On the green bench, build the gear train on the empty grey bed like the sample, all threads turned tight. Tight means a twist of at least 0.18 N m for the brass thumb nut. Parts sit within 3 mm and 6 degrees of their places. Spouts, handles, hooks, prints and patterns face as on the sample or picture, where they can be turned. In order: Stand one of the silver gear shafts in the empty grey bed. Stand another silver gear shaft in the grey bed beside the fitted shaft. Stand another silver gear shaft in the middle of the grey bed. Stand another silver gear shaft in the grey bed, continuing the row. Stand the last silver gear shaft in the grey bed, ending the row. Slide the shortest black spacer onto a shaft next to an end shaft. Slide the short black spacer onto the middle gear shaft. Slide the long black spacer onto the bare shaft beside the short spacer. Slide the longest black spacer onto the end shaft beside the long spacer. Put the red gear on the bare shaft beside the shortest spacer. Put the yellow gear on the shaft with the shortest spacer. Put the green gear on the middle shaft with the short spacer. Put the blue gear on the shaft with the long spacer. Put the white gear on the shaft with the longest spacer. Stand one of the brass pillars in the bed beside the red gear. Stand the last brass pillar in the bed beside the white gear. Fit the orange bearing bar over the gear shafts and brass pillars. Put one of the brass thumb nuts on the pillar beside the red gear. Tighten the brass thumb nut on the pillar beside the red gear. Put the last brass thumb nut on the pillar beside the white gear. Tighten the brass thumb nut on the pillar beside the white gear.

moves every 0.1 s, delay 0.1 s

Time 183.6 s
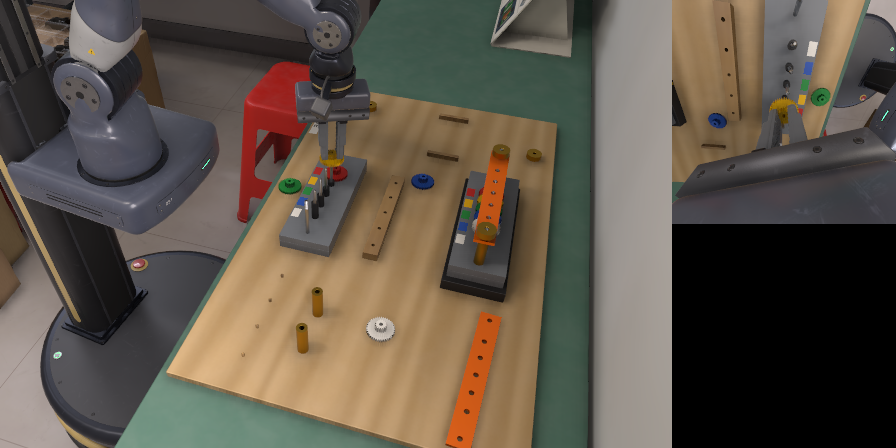C545 R499654445499600500401499489014e435542460

hold
hold
R499512501
R498524502
R499526502
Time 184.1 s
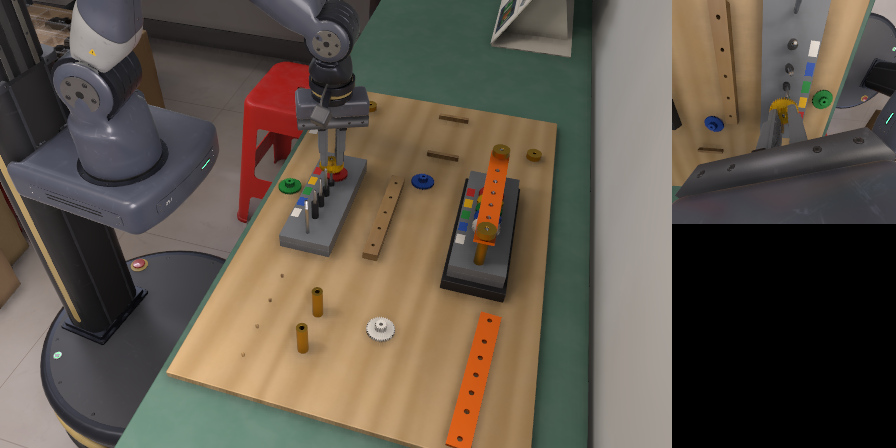C545 R499660445499600500401499489014e439544459

R499520501
R499511500
hold
hold
hold
R500500499500500500510
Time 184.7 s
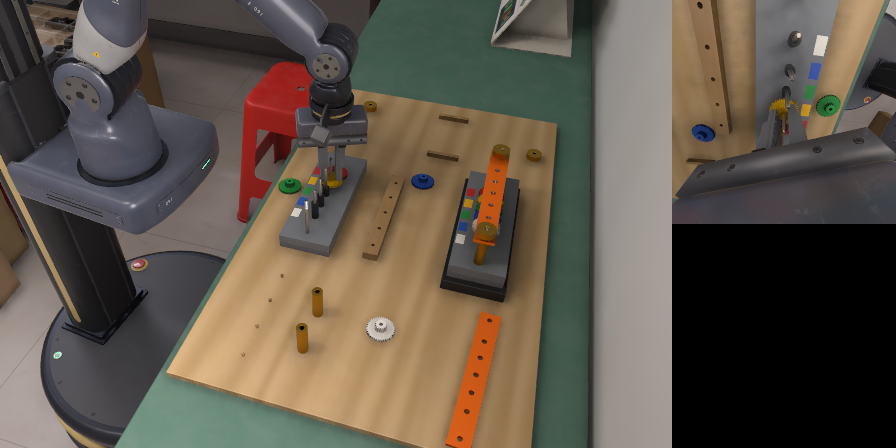C545 R499665446499600500401499489014e442545459

R500500499500500500509
hold
R499499500
R499491500
R498477500
